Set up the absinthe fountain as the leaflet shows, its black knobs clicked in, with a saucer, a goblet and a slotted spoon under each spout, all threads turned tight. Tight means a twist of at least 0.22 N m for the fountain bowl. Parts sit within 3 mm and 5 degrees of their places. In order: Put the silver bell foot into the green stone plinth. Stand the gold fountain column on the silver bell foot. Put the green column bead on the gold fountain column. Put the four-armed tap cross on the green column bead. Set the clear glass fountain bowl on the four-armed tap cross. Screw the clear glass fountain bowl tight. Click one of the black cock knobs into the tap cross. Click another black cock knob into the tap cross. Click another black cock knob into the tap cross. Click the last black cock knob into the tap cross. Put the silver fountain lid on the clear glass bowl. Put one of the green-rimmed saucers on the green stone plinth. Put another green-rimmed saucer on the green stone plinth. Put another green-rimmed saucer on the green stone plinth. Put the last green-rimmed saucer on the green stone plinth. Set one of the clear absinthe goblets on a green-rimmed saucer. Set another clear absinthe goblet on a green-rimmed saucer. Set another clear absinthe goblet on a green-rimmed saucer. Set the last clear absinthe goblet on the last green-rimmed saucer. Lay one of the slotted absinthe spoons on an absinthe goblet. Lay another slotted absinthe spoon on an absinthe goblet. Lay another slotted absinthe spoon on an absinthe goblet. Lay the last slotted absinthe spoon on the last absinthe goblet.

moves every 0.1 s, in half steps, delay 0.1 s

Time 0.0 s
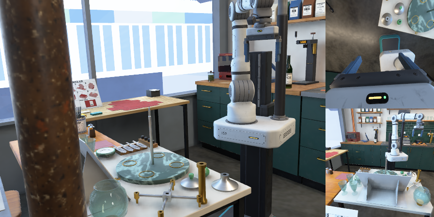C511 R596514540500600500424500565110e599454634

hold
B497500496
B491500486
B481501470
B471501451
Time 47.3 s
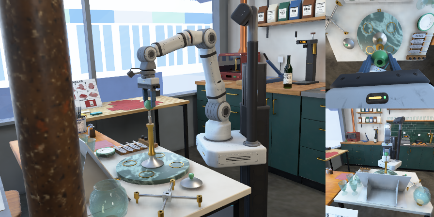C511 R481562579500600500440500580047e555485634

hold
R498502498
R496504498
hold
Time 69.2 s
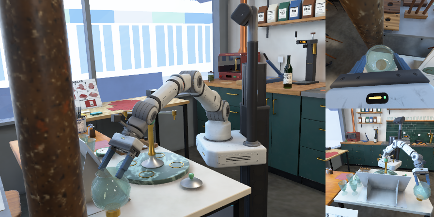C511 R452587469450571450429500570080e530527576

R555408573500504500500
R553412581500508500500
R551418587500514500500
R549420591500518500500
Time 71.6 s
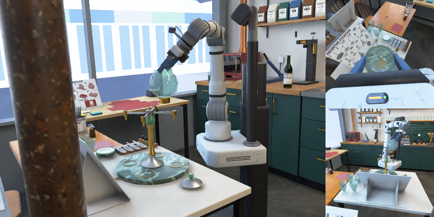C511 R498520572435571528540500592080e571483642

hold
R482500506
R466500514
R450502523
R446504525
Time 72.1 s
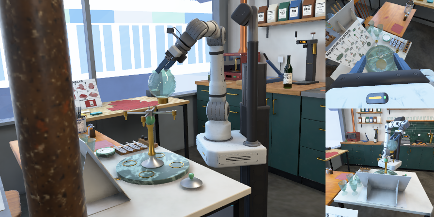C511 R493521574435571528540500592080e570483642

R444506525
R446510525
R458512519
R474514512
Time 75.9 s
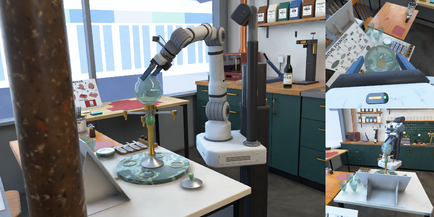C511 R480528579435571528540500592096e569483641

R500500502496500490500
R500500502490500476500
R498500504483502462500
R500502502481500452500
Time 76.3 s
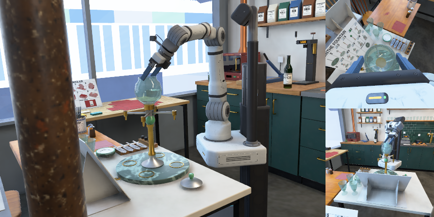C511 R480528580446581524540500592096e568483641

R500502500479500448500
R502504498477500446500
R502506498477500448500
R502506498477500450500
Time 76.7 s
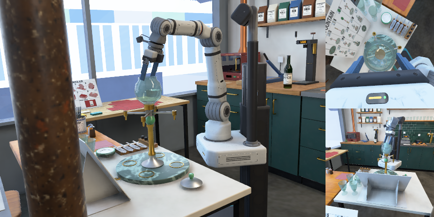C511 R480529580479597510540499592096e561484637

R502504498481500460500
R502504500488500472500
R502504500494500486500
R502502500498500494500
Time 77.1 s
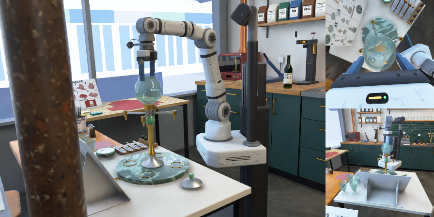C511 R480530579499600500540500592096e555485634

hold
hold
hold
R500500500500484500496
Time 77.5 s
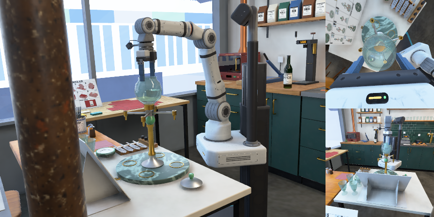C511 R480530579500600500540500592096e555485634

R498500498500466500500
R498500498500438500500
R500498500500416500500
R502498500500402500500
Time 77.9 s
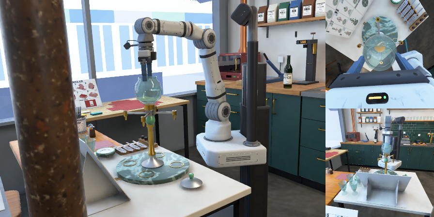C511 R480530579500600500511500599092e555486634

R500500500500400500500
R500500500502398500500
R500500500502398500500
R500498500500400500500
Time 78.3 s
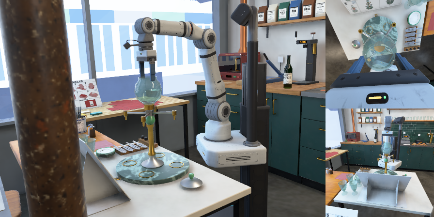C511 R480530579500600500437500578092e555485634

R500500500500400500500
R500500500500400500500
R500500500500406500500
R500500500500438500500
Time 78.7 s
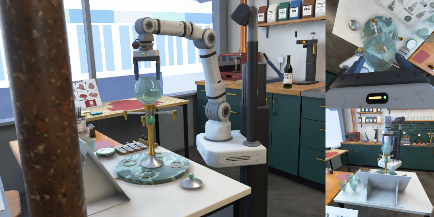C511 R480530579500600500404500528092e555485634

hold
hold
R500498500500500500484
hold
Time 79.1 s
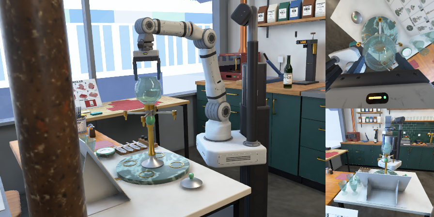C511 R480530579500600500400500510092e555485634

hold
hold
hold
hold
R500500500500508502495
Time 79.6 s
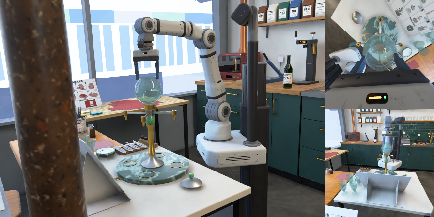C511 R480530579500600500400500509080e554486634

R500500500500546502500
R500500500500588502500
R500500500500612502500
R500500500500616502500
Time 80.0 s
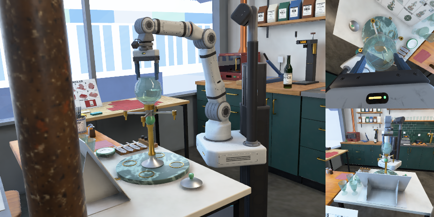C511 R480530579500600500417500556080e555486634

R500500500500618502500
R500500500500618502500
R500500500500618500500
R502500500500616500500
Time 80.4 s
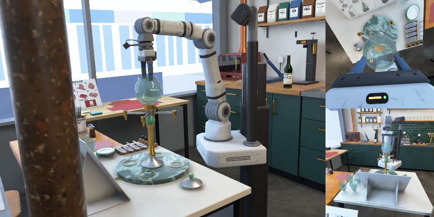C511 R480530579500600500484500599080e555485634

R502500500500616500500
R502500500500618500500
R502500500500618500500
R502500500500618500500
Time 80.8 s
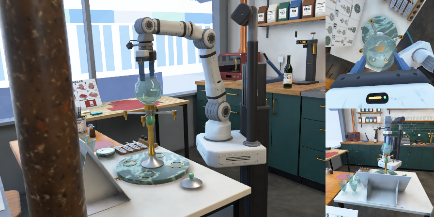C511 R480530579500600500561500579080e555485634

R502500498500616500500
R500500498500618500500
R500500498500618500500
R500500498500618500500
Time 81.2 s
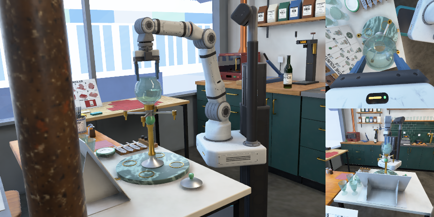C511 R480530579500600500600500509080e554486634

R500500498500616500500
R500500498500610500500
R500500498500572500500
R500500498500530500500
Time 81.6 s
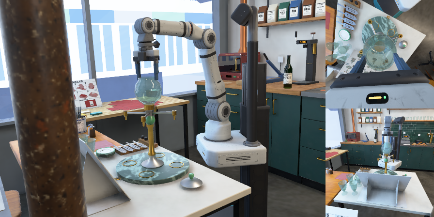C511 R480530579501600500584500445080e554486634

hold
hold
R500500498500500500512
hold
hold
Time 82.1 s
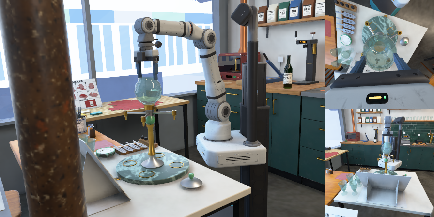C511 R480530579501600500580499440081e554486634

hold
hold
hold
R500498500500492500500
R500498500500454500500
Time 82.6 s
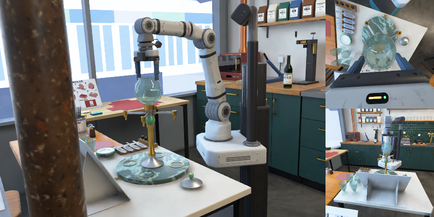C511 R480530579501600500580500440092e554486634

R500500500500412500500
R500500500500388500500
R500500502500384500500
R500500502500384500500
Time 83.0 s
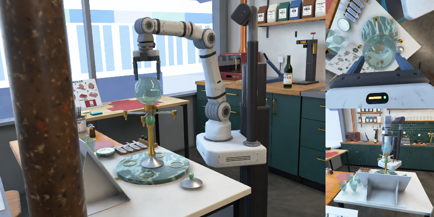C511 R480530579500600500599500486092e554486634

R500500500500384500500
R500500500500384500500
R500500500500384500500
R500500500500384500500
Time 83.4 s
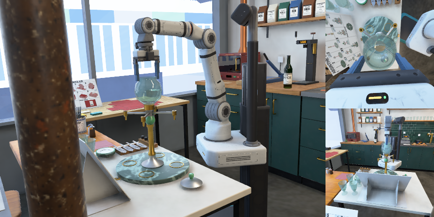C511 R480530579500600500573500569092e555485634

R500498500500382500500
R500498500502382500500
R500500500502384500500
R500500500500384500500
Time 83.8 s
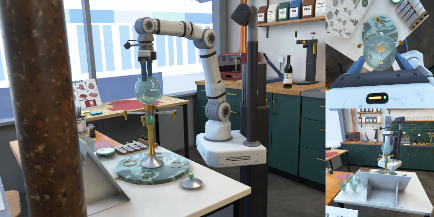C511 R480530579500600500500500600092e555485634

R500500500500384500500
R500498502500384500500
R502500500502384500500
R500500500502382500500
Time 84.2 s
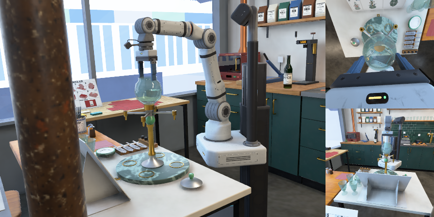C511 R480530579500600500428500569092e555485634

R500500500500382500500
R500500500500384500500
R500500500500384500500
R500500500502384500500
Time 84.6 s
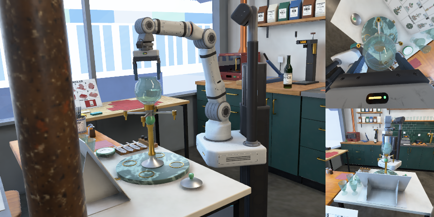C511 R480530579500600500400500496092e555485634

R500500500502384500500
R500500500500384500500
R502498500500382500500
R500498500500382500500
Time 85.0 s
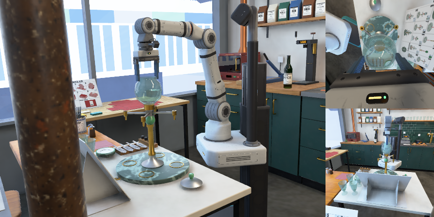C511 R480530579500600500434500425092e555485634

R500500500500384500500
R500500500500384500500
R500500500500390500500
R500500500500428500500
